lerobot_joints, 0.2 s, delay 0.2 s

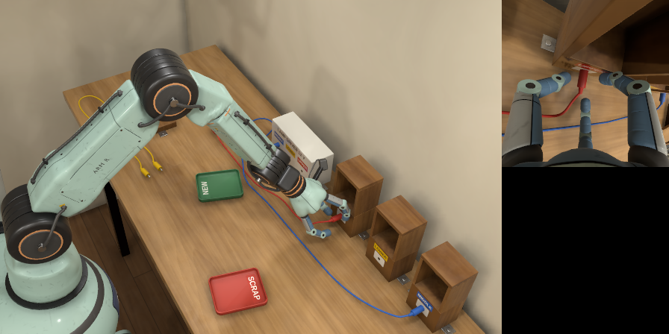R joints 6 37 105 65 -15 26, 612 -132 48, 56 -30 -77, -25 -95 19, 50, tips 0 -33 147, 27 17 146, -29 17 147. Torso joints 290. Base. Camera -18 -844 1155, 35 62 -71, 87 -49 -1
{"j1.pos": 6.4, "j2.pos": 37.0, "j3.pos": 105.4, "j4.pos": 64.7, "j5.pos": -14.8, "j6.pos": 26.3, "grip.pos": 35, "thumb_x.pos": 0.0, "thumb_y.pos": -33.4, "thumb_z.pos": 146.8, "index_x.pos": 27.2, "index_y.pos": 16.5, "index_z.pos": 146.3, "middle_x.pos": -28.7, "middle_y.pos": 16.8, "middle_z.pos": 146.7, "t1.pos": 289.6, "forward.pos": 0.0, "left.pos": 0.0, "turn_left.pos": 0.0}

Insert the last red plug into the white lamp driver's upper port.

{"j1.pos": 6.6, "j2.pos": 34.5, "j3.pos": 108.3, "j4.pos": 62.8, "j5.pos": -14.8, "j6.pos": 28.0, "grip.pos": 36, "thumb_x.pos": 0.0, "thumb_y.pos": -33.8, "thumb_z.pos": 146.7, "index_x.pos": 29.0, "index_y.pos": 16.0, "index_z.pos": 146.9, "middle_x.pos": -28.7, "middle_y.pos": 16.8, "middle_z.pos": 146.8, "t1.pos": 289.7, "forward.pos": 0.3, "left.pos": 0.0, "turn_left.pos": 0.0}
